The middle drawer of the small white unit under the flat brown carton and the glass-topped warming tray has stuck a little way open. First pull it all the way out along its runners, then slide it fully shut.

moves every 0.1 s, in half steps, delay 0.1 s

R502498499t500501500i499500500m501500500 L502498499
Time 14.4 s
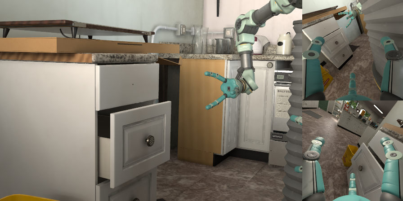C507 R567536617427507432432502573142t500418647i571541647m429541647e611465677 L610557493475507597596488526142t500582647i571459647m429459647e676504437

R496502498503502500500t500503501i497498501m503498501
R489510496509504498500t500509503i488493504m512493504
R476524494519508497500t500503500i499499500m501499500
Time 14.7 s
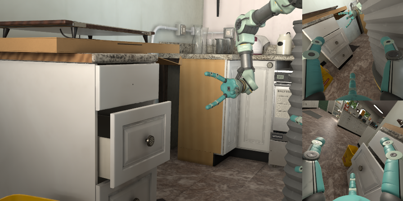C507 R567536617427507432432502573142t500419647i570540647m430540647e611465677 L610557492475507597596488526142t500582647i571459647m429459647e676504437

R463538490527510495500t500508502i490494503m510494503
R450552487535514494500t500499498i502501497m498501497
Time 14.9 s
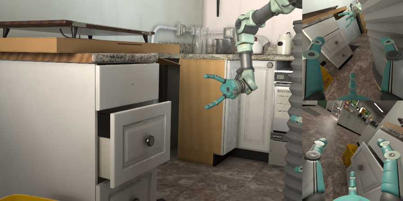C507 R565538617426510434433500575133t500424649i564537649m436537649e611465677 L610557492475507597596488526142t500582647i571459647m429459647e676504437

R442560484538516492500t500501499i501500498m499500498
R436564483542518491500t500500498i502501497m498501497
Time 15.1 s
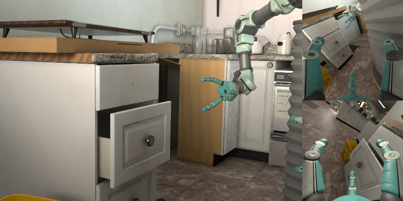C507 R561542616424517437436494576127t500427649i561535649m439535649e610466676 L610557492475507597596488526142t500582647i571459647m429459647e676504437

R435566485543518489500t500504499i499499499m501499499
R433566486545518491500t500504499i497498499m503498499
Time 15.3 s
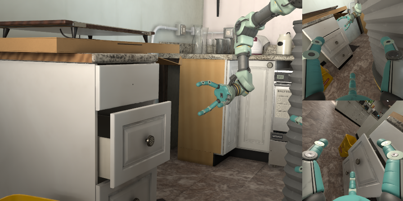C507 R556548615421525443440487579132t500426647i564537647m436537647e610469675 L610557492475507597596487526142t500582647i571459647m429459647e676504437

R432566487545518491500t500505500i496498500m504498500
R432566487543518489500i496498500m504498500
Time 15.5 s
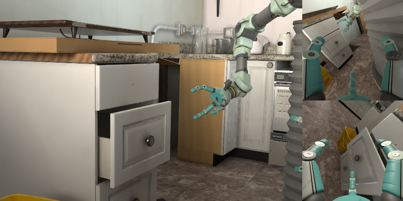C507 R550553614419533451443479580127t500429647i562535647m438535647e610472674 L610557492475507597596488526142t500582647i571459647m429459647e676504437

R432564487545518488500i495498500m505498500
R430564489545518488500t500502500i496498500m504498500
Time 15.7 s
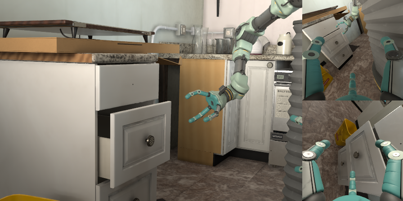C507 R545559614418540460447470579122t500432647i560534647m440534647e610477672 L610557492475507597596488526142t500582647i571459647m429459647e676504437

R430564491545520488500t500503500i496498500m504498500
R430564494545520488500i496497500m504497500
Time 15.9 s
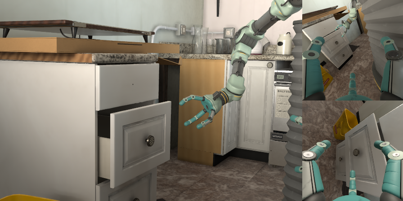C507 R539565613417547469450462578117t500433647i557533647m443533647e609482669 L610557492475507597596488526142t500582647i571459647m429459647e676504437

R426562497545520488500t500504500i496497500m504497500
R426558500542518488500t500508500i496497500m504497500
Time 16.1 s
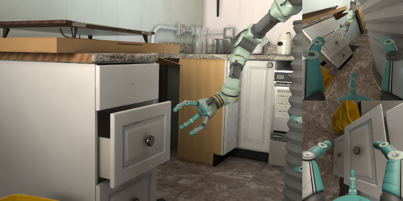C507 R533570613417552480453455576112t500435647i555532647m445532647e607487664 L610557492475507597596488526142t500582647i571459647m429459647e676504437

R428554501542516488500t500504500i495498500m505498500
R434546503538516489500t500508500i495498500m505498500
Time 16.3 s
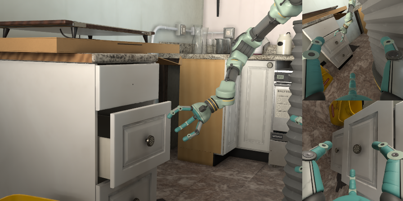C507 R527575613418556491455447572106t500438647i552530646m448530646e603492659 L610557492475507597596488526142t500582647i571459647m429459647e676504437

R441538505533514490500t500502500i495498500m505498500
R451528507528512492500t500507500i495497500m505497500
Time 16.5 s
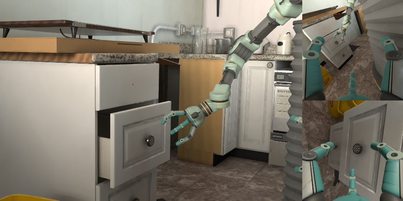C507 R521580614419559500457441568100t500441647i549529646m450529646e600496653 L610557492475507597596488526142t500582647i571459647m429459647e676504437

R460520508522508495500t500502500i493496500m507496500
R472512508515506496500t500511499i482490498m518490498
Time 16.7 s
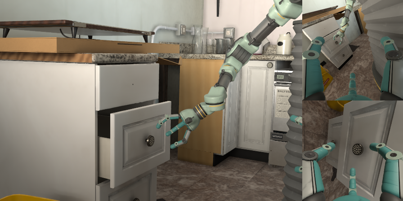C507 R517583614421561508458436564094t500444647i547527646m453527646e597498648 L610557492475507597596487526142t500582647i571459647m429459647e676504437

Rt500501500i500499500m500499500
R494500502t500501500i501500500m499500500
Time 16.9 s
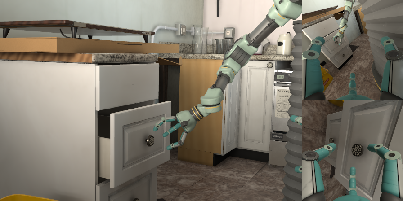C507 R514584615422561513458434562082t500448647i540524646m460524646e595500645 L610557492475507597596488526142t500582647i571459647m429459647e676504437

Ri509505501m492505501
hold
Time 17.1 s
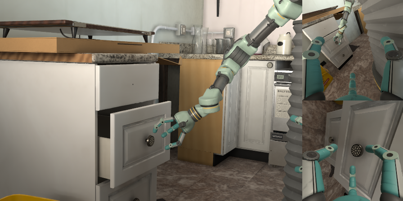C507 R513584616423562514458433561080t500449647i540523646m460523646e594500644 L610557492475507597596488526142t500582647i571459647m429459647e676504437

Ri503502500m497502500
hold
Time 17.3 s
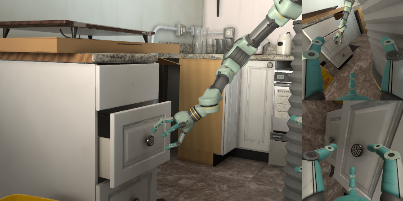C507 R513585616423562514458433561085t500449647i544525647m457525647e594500644 L610557492475507597596488526142t500582647i571459647m429459647e676504437

hold
R504496499
R504494499
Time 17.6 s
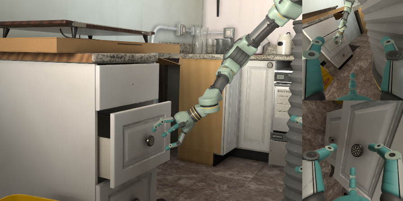C507 R513585616423562514458433561087t500449647i545526647m456526647e594500644 L610557492475507597596488526142t500582647i571459647m429459647e676504437

hold
hold
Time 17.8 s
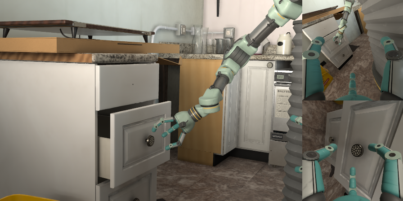C507 R513584615423562514458433561087t500449647i545526647m456526646e594500644 L610557492475507597596488526142t500582647i571459647m429459647e676504437

hold
R501498502t500501500i499500500m501499500
R491502505t500505500i496497500m504497500
R479508510
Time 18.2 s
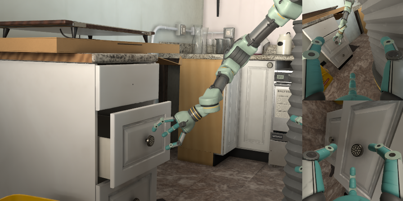C507 R513584616423562514458433561087t500449647i545526647m456526646e594500645 L610557492475507597596488526142t500582647i571459647m429459647e676504437

R466514513t500505500i496497500m504497500
R459518516t500505500i496498500m504498500
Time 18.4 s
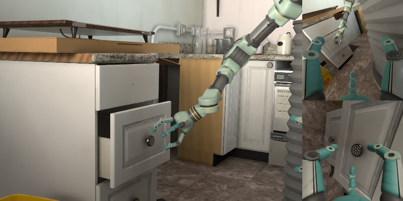C507 R512585616423562514458433561080t500452647i542524647m458524646e594500644 L610557492475507597596488526142t500582647i571459647m429459647e676504437

R459518516i495498500m504498500
R463516515t500510498i487493498m513493498
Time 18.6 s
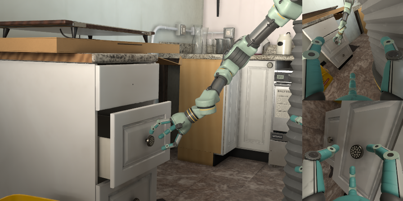C507 R509587617423562514458433561076t500455647i540523647m460523647e593501642 L610557492475507597596488526142t500582647i571459647m429459647e676504437

R475510511t500506500i494497500m506497500
R484502509t500512500i490494500m510494500
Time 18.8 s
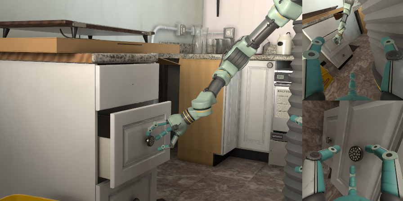C507 R506588619423562514458433561067t500459646i536521646m464521646e592503639 L610557492475507597596488526142t500582647i571459647m429459647e676504437

R493500504t500510501i491495501m509495501
R495498504t500511500i490494500m510494500
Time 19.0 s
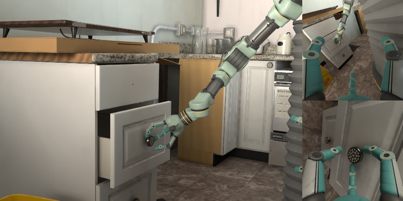C507 R504589619423562514458433561056t500464646i531518646m469518646e592503638 L610557492475507597596488526142t500582647i571459647m429459647e676504437

R495498504t500512500i501501500m504498500
R495498504t500512500m499501499
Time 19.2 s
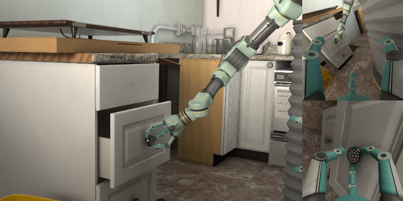C507 R503589620423562514458433561045t500472647i528516647m473515647e591503638 L610557492475507597596488526142t500582647i571459647m429459647e676504437

Rt500504499i493497498m506497498 L501498502
Rt500506495i481490493m517491493
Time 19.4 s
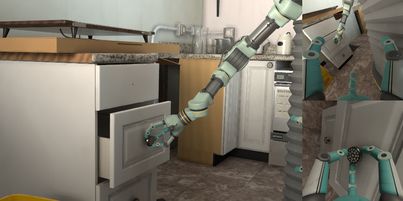C507 R503589620423562514458433561041t500479647i530516647m473515647e591503637 L610557492475507597596488526142t500582647i571459647m429459647e676504437

Rt500513491i471484487m527485487
Rt500516490i468483483m531484483
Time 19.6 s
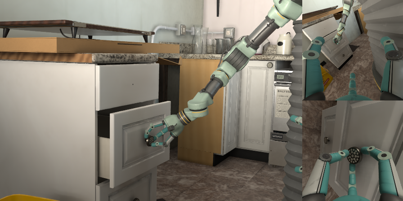C507 R503589620423562514458433561037t500482645i528515646m474514646e591503637 L610557492475507597596488526142t500582647i571459647m429459647e676504437

Rt500510495
hold
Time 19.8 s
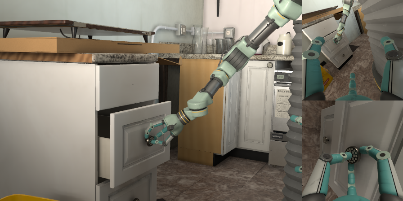C507 R502589621422561515458433561028t500490640i527511646m474509645e591503638 L610557493475507597596488526142t500582647i571459647m429459647e676504437

Rt500504498m531489484
Ri468487483
R508502494
R518502487497498500500m531490484
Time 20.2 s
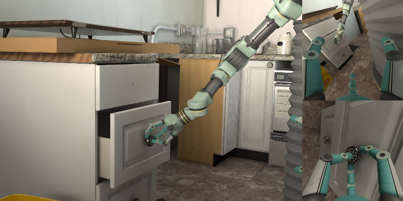C507 R502588621423562515458433561027t500491639i527511646m474509645e591503638 L610557492475507597596488526142t500582647i571459647m429459647e676504437

R534502479496498501500
R551502467491498502500
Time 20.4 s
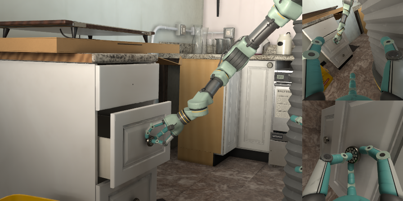C507 R503588621423562515458433562027t500491639i527511646m475509645e591503638 L610557492475507597596488526142t500582647i571459647m429459647e676504437

R570502456487496503500i468488483
R588502446484496503500
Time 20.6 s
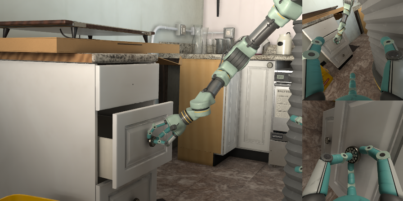C507 R506588619422561513459434563027t500491639i527510646m475509645e593503639 L610557493475507597596488526142t500582647i571459647m429459647e676504437

R604502438481494503500i467489483
R616502430479494502500t500503499
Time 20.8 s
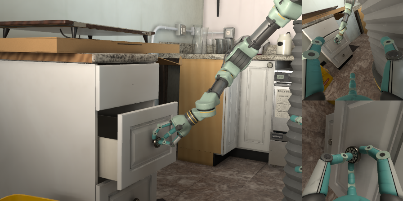C507 R511589615422561510459436565027t500491639i528510646m475509645e596503642 L610557493475507597596488526142t500582647i571459647m429459647e676504437

R625502425477494504500
R630502424475494505500i466491483
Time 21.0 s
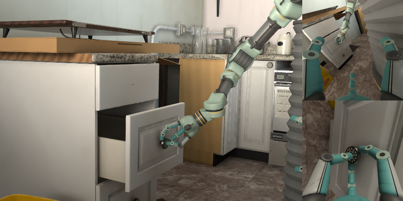C507 R520589610421561507458439567027t500492639i528509646m476510645e600504644 L610557492475507597596488526142t500582647i571459647m429459647e676504437

R633502422475494505500i465492483m529488485
R631502423475494505500i464493482m528487485
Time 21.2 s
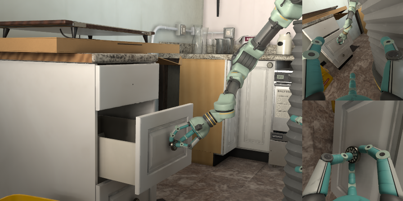C507 R529589605420561502458442570027t500492639i529508646m476511645e604505646 L610557492475507597596488526142t500582647i571459647m429459647e676504437

R631502423475494505500i463494482m527486486
R631502423474492506500m526485486e570530496
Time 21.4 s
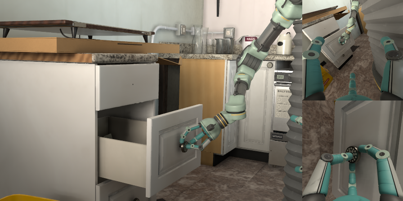C507 R539589599420560497458446573027t500492639i529507646m477512644e610507647 L610557492475507597596488526142t500582647i571459647m429459647e676504437

R627502424474492506500i462496481
R619502430477492507500i461497481m525483486
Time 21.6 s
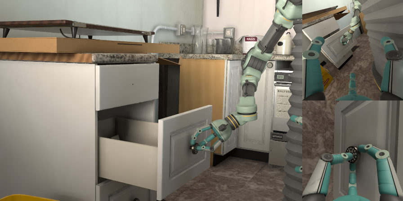C507 R549589593419558493457450575026t500492639i529506646m478513644e615509647 L610557492475507597596488526142t500582647i571459647m429459647e676504437

R606504436478494505500i462498482m524482486
R591504444483494504500
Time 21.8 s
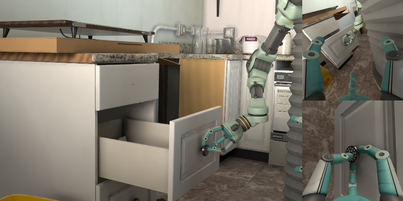C507 R558588588418556487456454577024t500493639i527507645m478512644e620511647 L610557492475507597596488526142t500582647i571459647m429459647e676504437

R573506454486496502500i464498483
R560506462488496502500i464499483m523482487
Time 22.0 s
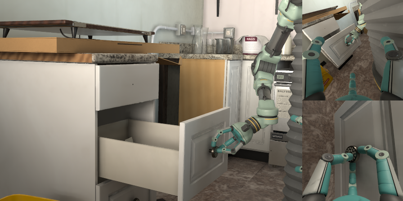C507 R566588583417554484456457579023t500493639i526507645m478512644e625513646 L611557492475507597596488526142t500582647i571459647m429459647e676504437

R545506470490498501500m523481487
R535506476i464500483
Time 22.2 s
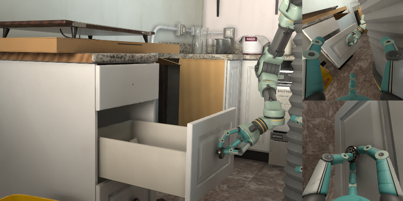C507 R571588580417553481455458579023t500493639i526507645m479512644e628514645 L611557492475507597596488526142t500582647i571459647m429459647e676504437

R524504482t501501499m522480487
Rt500503498i471490485m525485487
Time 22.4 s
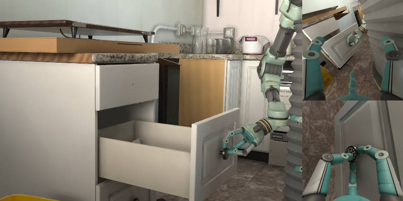C507 R574588578417552480456459580023t500493639i525508645m479513644e630515645 L611557492475507597596488526142t500582647i571459647m429459647e676504437

R514506488t500502499
Rt500498501i475491488m522486489
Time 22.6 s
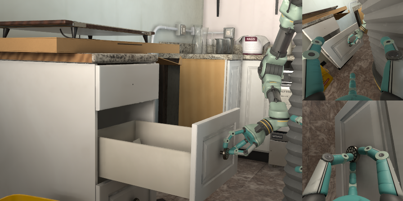C507 R574588578417552481456459580022t500494638i525509645m479513644e631515644 L610557492475507597596488526142t500582647i571459647m429459647e676504437

Rt500496502i476492489m520486490
hold
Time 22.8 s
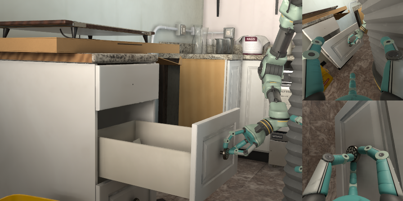C507 R574589578417552481456460580022t500495638i526509646m480515644e631515644 L610557493475507597596488526142t500582647i571459647m429459647e676504437

R509504489
Rt500497501i478493490m516487492
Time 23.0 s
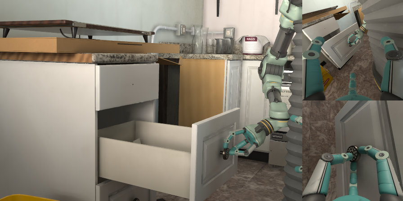C507 R574589578417552480456460581025t500492639i526509646m480515644e631515644 L610557493475507597596488526142t500582647i571459647m429459647e676504437

Rt500494503i483496494m511490496
R506502492t500490505i489499497m506493499
R494502500t500490505i492501498m503494500
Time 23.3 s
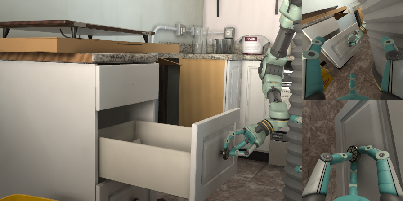C507 R575589578417552480456460581028t500489640i527510646m480516645e631515644 L610557492475507597596488526142t500582647i571459647m429459647e676504437

R477502509502498499500
R456502522506500498500t500497501
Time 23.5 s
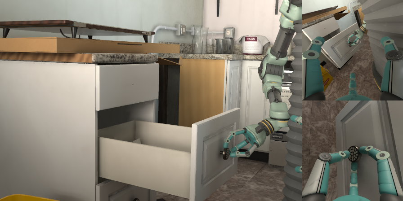C507 R575589578417552480456460580034t500482644i527512647m479517646e631515644 L610557492475507597596488526142t500582647i571459647m429459647e676504437

R432502534510502497500t500500499i490499497m504493498
R414502547512504495500t500501499i489499498m506493498
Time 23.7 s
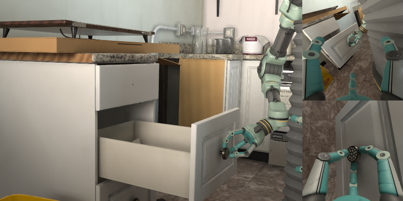C507 R573589579417553480455460580035t500479645i527510646m478516646e630515645 L611557492475507597596488526142t500582647i571459647m429459647e676504437

R400502556515504496500t500502499i488499497m507493497
R390502562516506494500t500503499i487498497m508493497
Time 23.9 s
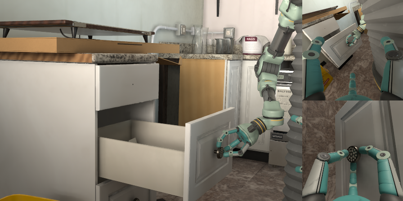C507 R567589582418554483456457579034t500480644i527510645m478515645e626513646 L611557492475507597596488526142t500582647i571459647m429459647e676504437

R382502566520506493500t500503499i486497497m510493496
R378502567520506493500t500503499i486497497m511492496
